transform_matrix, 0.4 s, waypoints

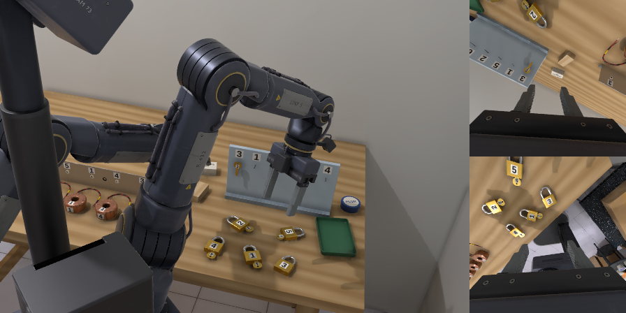R 36 -511 201, -5 31 -95, -100 2 6, 72. L 271 -447 191, 39 -65 -65, 61 71 -35, 46. Camera -566 123 865, 65 -54 -54, -60 -80 7
right matrix: -0.042 -0.998 -0.053 0.036 -0.949 0.023 0.315 -0.511 -0.313 0.064 -0.948 0.201; gripper: 0.072
left matrix: -0.691 0.605 0.395 0.271 0.254 0.715 -0.652 -0.447 -0.677 -0.350 -0.648 0.191; gripper: 0.046

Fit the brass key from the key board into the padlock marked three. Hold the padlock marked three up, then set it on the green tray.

right matrix: 0.049 -0.996 -0.069 0.033 -0.944 -0.069 0.321 -0.519 -0.325 0.049 -0.944 0.184; gripper: 0.068
left matrix: -0.689 0.608 0.394 0.266 0.253 0.712 -0.655 -0.470 -0.679 -0.352 -0.645 0.182; gripper: 0.035
